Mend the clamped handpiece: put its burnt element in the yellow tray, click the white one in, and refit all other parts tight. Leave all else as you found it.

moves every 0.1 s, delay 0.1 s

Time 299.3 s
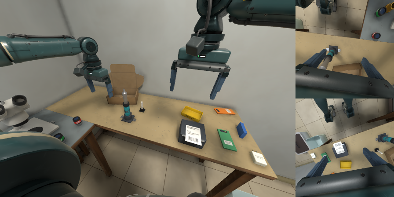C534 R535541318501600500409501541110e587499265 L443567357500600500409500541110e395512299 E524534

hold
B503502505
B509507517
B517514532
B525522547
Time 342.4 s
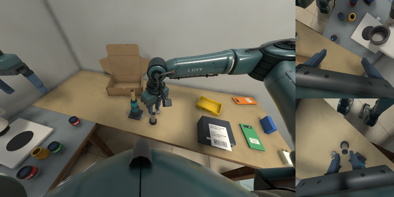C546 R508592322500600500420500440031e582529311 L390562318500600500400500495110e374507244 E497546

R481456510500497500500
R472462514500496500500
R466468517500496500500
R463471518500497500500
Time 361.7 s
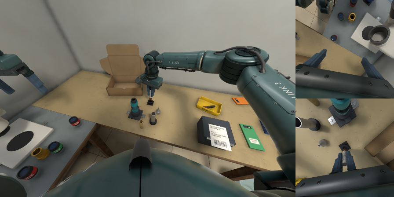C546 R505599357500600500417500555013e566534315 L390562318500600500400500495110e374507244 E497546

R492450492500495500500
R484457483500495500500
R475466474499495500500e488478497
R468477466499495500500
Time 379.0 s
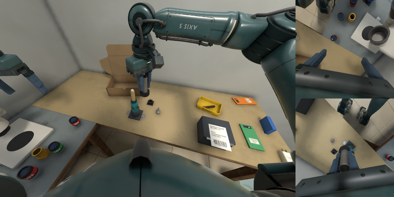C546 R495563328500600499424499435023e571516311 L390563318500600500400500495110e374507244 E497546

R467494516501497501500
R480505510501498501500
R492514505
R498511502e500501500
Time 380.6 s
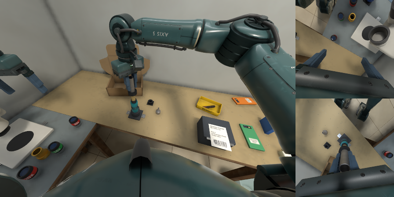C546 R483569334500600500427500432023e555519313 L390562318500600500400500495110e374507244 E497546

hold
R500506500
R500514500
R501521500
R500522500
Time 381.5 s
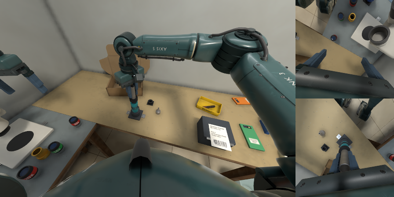C546 R483581334500600500427500432023e556525314 L390563318500600500400500495110e374507244 E497546

hold
R500503500
hold
hold
R500500500
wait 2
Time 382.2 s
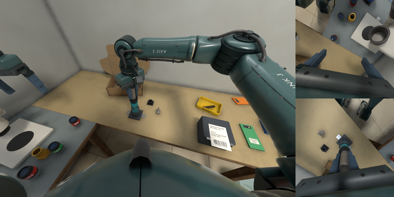C546 R483582334500600500427500432023e556526314 L390563318500600500400500495110e374507244 E497546

hold
R500500500500500500524
hold
hold
hold
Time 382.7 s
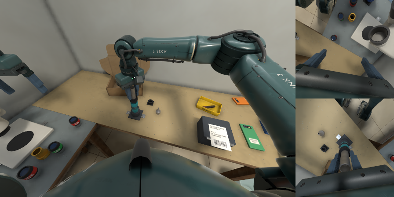C546 R483582334500600500427500432036e556526314 L390562318500600500400500495110e374507244 E497546

hold
hold
R500502500500498500500
R500505500500494500500
R500508500500490500500
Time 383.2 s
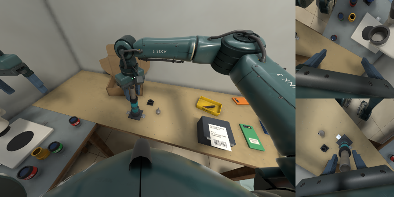C546 R483582334500600500427500431047e556526314 L390562318500600500400500495110e374507244 E497546

R500509499500487500500
R500509499500486500500
R500507500500487500500
R500505500500495500490
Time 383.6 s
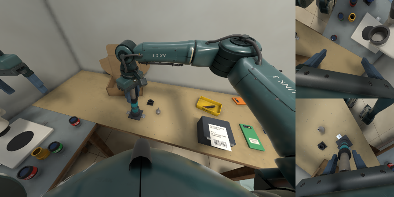C546 R483586334500600500441500419047e556528315 L390562318500600500400500495110e374507244 E497546

R500503500500512500500
R500501500500529500500
R500501499500542500500
R500501499499549500500
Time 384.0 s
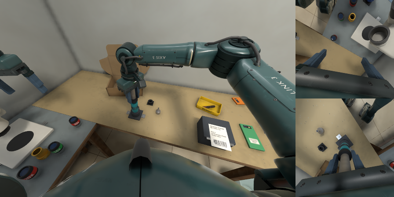C546 R483587334500600500429500430040e556529315 L390562318500600500400500495110e374507244 E497546

R500501499499551500496
R500501499499552500500e499493499
R500501499499552500500
R500501499499552499500
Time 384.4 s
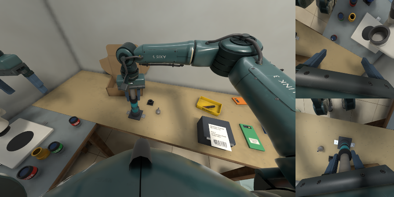C546 R483587334500600500400500497040e556526314 L390562318500600500400500495110e374507244 E497546

R500502499499552499500
R500502499499552500500
R501502499499552499500
R501502499499552499500
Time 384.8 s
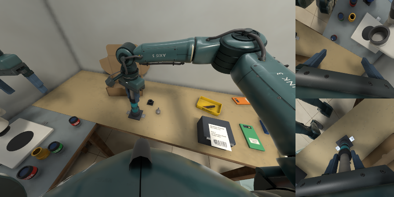C546 R483587334499600501427499568040e556524314 L390562318500600500400500495110e374507244 E497546

R501502499499552499500e498491498
R501502499499552499500
R501501499499551499500
R501501499499552500500
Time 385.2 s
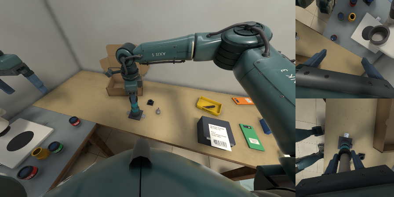C546 R483588334500600501496499600040e555521313 L390562318500600500400500495110e374507244 E497546

R501501499499552500500
R501501499498552500500
R501501499498552500500
R501501499499552500500
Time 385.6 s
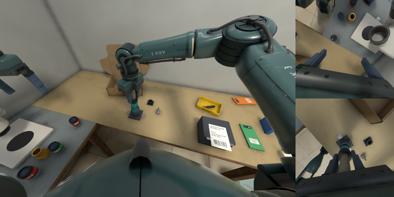C546 R483588334500600501567499574040e554518313 L390563318500600500400500495110e374507244 E497546

R501501499499551500500e496490497
R500501498499551500500
R500501498499552500500
R500501498499552500500
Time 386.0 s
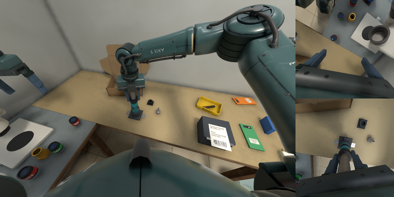C546 R483588334500600501600500506040e553514311 L390563318500600500400500495110e374507244 E497546

R500501498499552500500
R500501498499552500500
R500501498499552499500
R500501498499552499500e492488494
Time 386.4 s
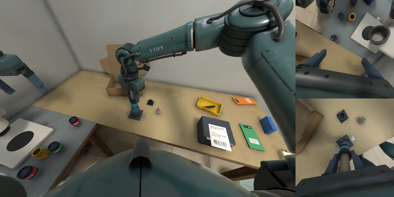C546 R483588334500600501575501434040e551510310 L390563318500600500400500495110e374507244 E497546

R500501498499552500500
R500501498499549500500
R500501498499541500500
R500501499499529500500
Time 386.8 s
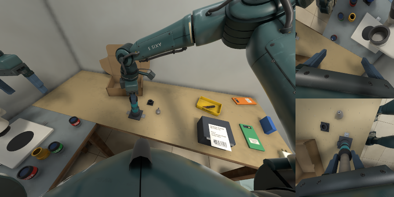C546 R484588334500600501508501400040e548505307 L390563318500600500400500495110e374507244 E497546

R500501499498514500500
R500501499499504500500
hold
hold
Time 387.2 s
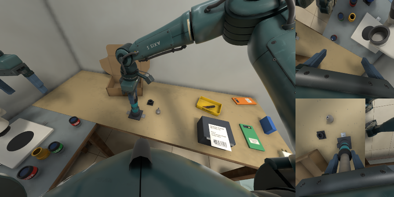C546 R484588334500600501482501402040e547504306 L390563318500600500400500495110e374507244 E497546

R500500500500500500500
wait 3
R500501499499486500510
R500501499499472500507
R500501500500461500500
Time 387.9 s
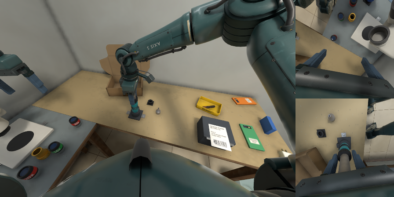C546 R484588334500600500495500400048e547505307 L390563318500600500400500495110e374507244 E497546

R500500500500453500500
R500500500500449501500
R500500500500449501500
R500500500501448500500
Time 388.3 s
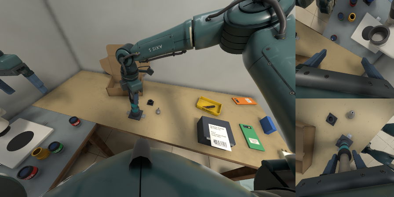C546 R484588334500600500561500421046e550509309 L390563318500600500400500495110e374507244 E497546

R500500500501448500500
R500500500500448501500
R500500500500448501500
R500500501500448500500
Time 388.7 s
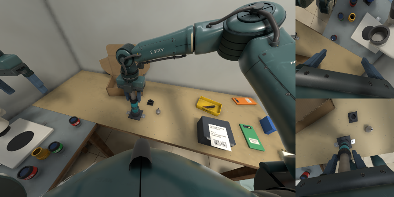C546 R484588334500600500599500487046e552514311 L390563318500600500400500495110e374507244 E497546

R500500500501449500500
R500500500501449501500
R500500500500448500500
R500500500500448500500e501507502
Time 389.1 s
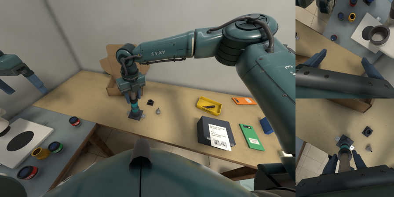C546 R484588334500600500580500560046e554518312 L390563318500600500400500495110e374507244 E497546

R499500500500449501500
R500500500500448501500
R500501500500448500500
R500500500501448500500
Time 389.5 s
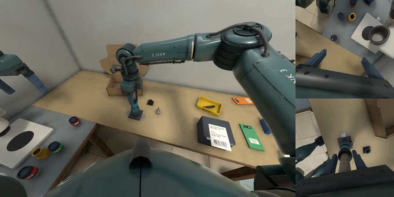C546 R483588334500600500514500599046e555521313 L390563318500600500400500495110e374507244 E497546

R500500500501449501500
R501500500500448500500e500504501
R500500500500448500500
R499500500500449500500
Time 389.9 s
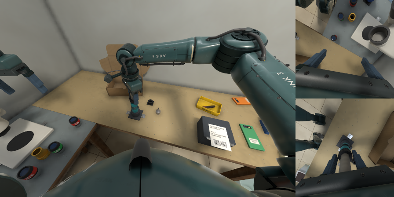C546 R484588334500600500441500580046e556524314 L390563318500600500400500495110e374507244 E497546

R500500500500448500500
R500500500500448501500
R500500500500449501500
R500500500500448500500
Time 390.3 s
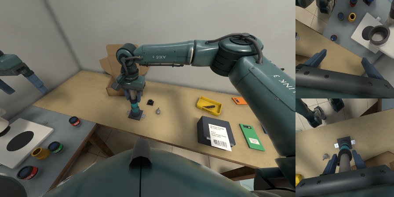C546 R484588334500600500401500516046e556527314 L390562318500600500400500495110e374507244 E497546

R500500500501448500500
R500501500501448500500e500501500
R500500500500450500500
R500500500500457500500
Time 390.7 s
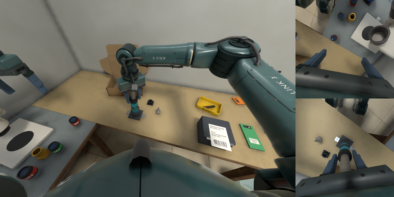C546 R483588334500600500419500442046e556529315 L390562318500600500400500495110e374507244 E497546

R500500500500469500490
R500500500500494500500
R500500500500520500500
R500500499500538500500
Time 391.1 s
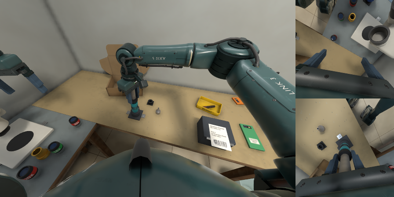C546 R483588334500600500437500422039e556529315 L390562318500600500400500495110e374507244 E497546

R500500499500547500500
R500500500499551500496
R500500500499552500500e499492499
R500500500499553500500
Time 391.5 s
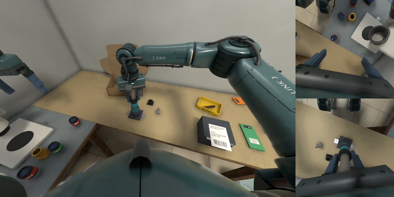C546 R483588334500600500402500481039e556528315 L390562318500600500400500495110e374507244 E497546

R500500500499552500500
R500500500499551499500
R501500500499552499500
R501500500499552500500
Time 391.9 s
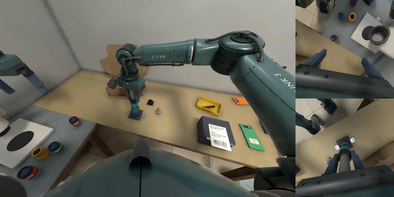C546 R483588334500600500417499555039e556526314 L390563318500600500400500495110e374507244 E497546

R501500499499553499500
R501500499499552499500
R501500499499552499500
R501500499499552499500e497492498
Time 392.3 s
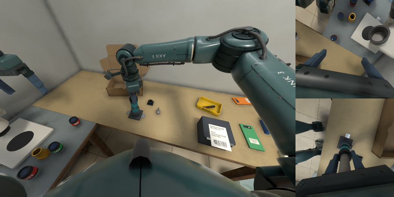C546 R483588334499600501480499598039e556524314 L390563318500600500400500495110e374507244 E497546

R501500499499552500500
R501500499498552500500
R501500499498552500500
R501500499498552500500
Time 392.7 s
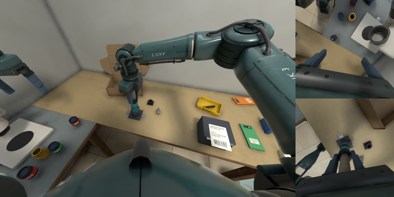C546 R483588334500600502555499584039e555520313 L390562318500600500400500495110e374507244 E497546

R501500498498552500500e497490497
R501500498498552500500
R501500498498552500500
R500500498499552500500
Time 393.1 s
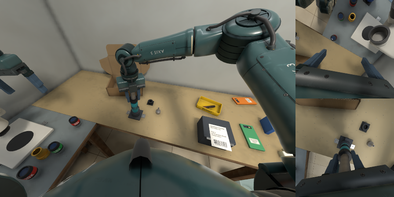C546 R484588334501600501598499521039e553516312 L390562318500600500400500495110e374507244 E497546

R500500498499552500500
R500500498499552500500
R500500498499552500500
R500500498499551500500
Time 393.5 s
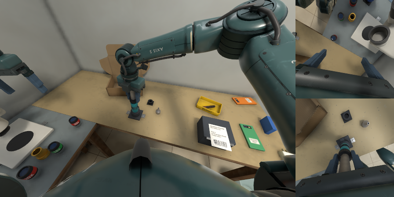C546 R484588334501600501584500446039e551513311 L390562318500600500400500495110e374507244 E497546

R500500498499551500500
R500500498499552500500e493487494
R500500498499551500500
R500500498499543500500
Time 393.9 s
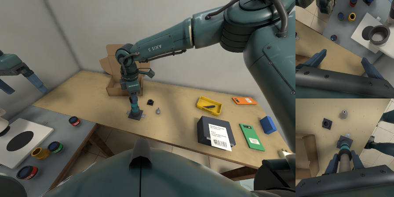C546 R484588334500600500522500403039e549508308 L390562318500600500400500495110e374507244 E497546

R500500499499533500500
R500500499499519500500
hold
hold
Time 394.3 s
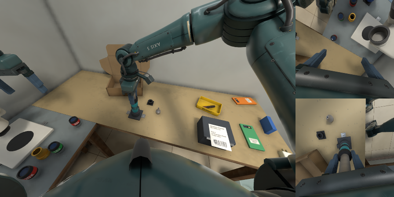C546 R484588334500600500482500402039e547505307 L390562318500600500400500495110e374507244 E497546

R500500499499487500510
R500500499499472500508
R500500500500460501500
R500500500500453501500
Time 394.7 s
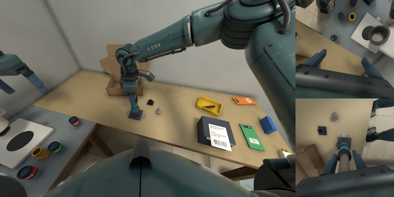C546 R484588334500600500509500400047e548506308 L390562318500600500400500495110e374507244 E497546

R500500500500449500500
R500500500500449500500
R500500500500449501500
R500500500500448501500
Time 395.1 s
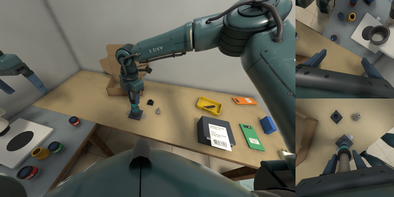C546 R484588334500600500575499434047e551511310 L390562318500600500400500495110e374507244 E497546

R500501500501448500500
R500500500501449500500
R499500500500448500500
R500500501500448501500
